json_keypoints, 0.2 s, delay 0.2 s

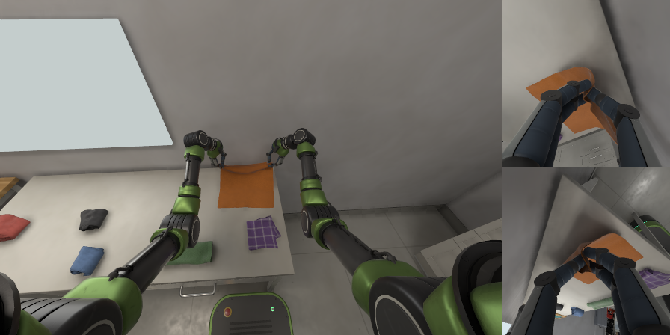R 721 -137 927, -5 34 -94, -77 -61 -18, 0, tips 0 -7 146, 12 5 147, -12 3 147. L 728 123 927, 1 -13 -99, 83 -55 8, 0, tips 0 8 146, 12 -1 147, -12 -2 147. Base. Head -3 49. Camera 114 -4 1600, 66 -3 -75, -5 -100 0
{"right": {"points": [727.7, -178.2, 1039.8, 729.1, -131.3, 928.9, 713.6, -143.5, 925.4], "thumb": [0.0, -6.9, 146.1], "index": [11.5, 4.6, 146.9], "middle": [-11.5, 3.3, 147.2]}, "left": {"points": [726.5, 138.5, 1046.5, 736.3, 117.7, 928.3, 719.7, 128.7, 926.7], "thumb": [0.0, 8.1, 145.8], "index": [11.5, -0.9, 146.8], "middle": [-11.5, -2.1, 147.3]}, "base": [0.0, 0.0, 0.000], "head": [-0.049, 0.849]}

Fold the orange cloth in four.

{"right": {"points": [713.6, -177.7, 1043.2, 717.4, -130.9, 932.4, 702.0, -143.1, 928.5], "thumb": [0.0, 8.5, 138.8], "index": [11.5, -6.3, 141.8], "middle": [-11.5, -8.7, 141.6]}, "left": {"points": [710.9, 142.0, 1049.6, 725.1, 119.3, 932.2, 708.0, 130.6, 929.7], "thumb": [0.0, -6.7, 139.0], "index": [11.5, 10.2, 141.5], "middle": [-11.5, 10.0, 141.0]}, "head": [-0.051, 0.851]}
